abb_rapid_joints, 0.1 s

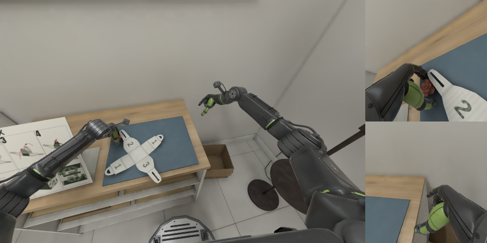R joints 61 36 -56 65 81 -50 31, 658 -178 111, -5 62 -78, 99 -4 -9, 58, tips 15 -3 124, 15 96 126, 6 44 74, -10 40 66, -21 39 60. L joints 44 47 -53 94 27 -72 64, 564 312 21, 3 1 -100, -92 -38 -3, 63, tips 15 -8 124, 24 -85 125, 6 -86 125, -10 -40 66, -21 -39 60. Torso joints 456. Base. Camera 105 -8 586, 69 -7 -72, -10 -99 0
T_ROB_R: MoveAbsJ [61.3,36.0,-55.7,64.6,80.8,-50.1,31.4], vmax, fine, tool0;
T_ROB_R: g_MoveTo 57.7;
T_ROB_R: Set_thumb [15.2,-2.5,124.2];
T_ROB_R: Set_index [15.3,96.3,125.6];
T_ROB_R: Set_middle [5.8,44.0,74.4];
T_ROB_R: Set_ring [-9.9,40.1,66.0];
T_ROB_R: Set_little [-21.0,39.5,59.6];
T_ROB_L: MoveAbsJ [43.8,47.4,-53.1,93.5,26.9,-71.6,63.5], vmax, fine, tool0;
T_ROB_L: g_MoveTo 63.0;
T_ROB_L: Set_thumb [15.1,-7.7,124.5];
T_ROB_L: Set_index [23.8,-85.5,125.4];
T_ROB_L: Set_middle [6.3,-85.9,125.4];
T_ROB_L: Set_ring [-9.5,-40.3,66.3];
T_ROB_L: Set_little [-21.3,-39.4,60.0];
Set_torso [455.6];
Set_base [0.0,0.0,0.0];

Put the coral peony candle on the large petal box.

T_ROB_R: g_MoveTo 57.5;
T_ROB_R: Set_thumb [15.2,-2.8,124.1];
T_ROB_R: Set_index [15.6,96.5,125.7];
T_ROB_R: Set_middle [5.8,44.0,74.6];
T_ROB_R: Set_ring [-10.0,40.1,66.5];
T_ROB_R: Set_little [-20.6,39.5,59.8];
T_ROB_L: MoveAbsJ [44.0,47.2,-52.9,93.2,26.9,-71.9,63.7], vmax, fine, tool0;
T_ROB_L: g_MoveTo 40.3;
T_ROB_L: Set_thumb [15.1,-19.7,124.5];
T_ROB_L: Set_index [23.8,-73.5,125.4];
T_ROB_L: Set_middle [6.3,-73.9,125.4];
T_ROB_L: Set_little [-21.2,-39.4,60.1];
Set_base [0.0,-0.1,0.0];
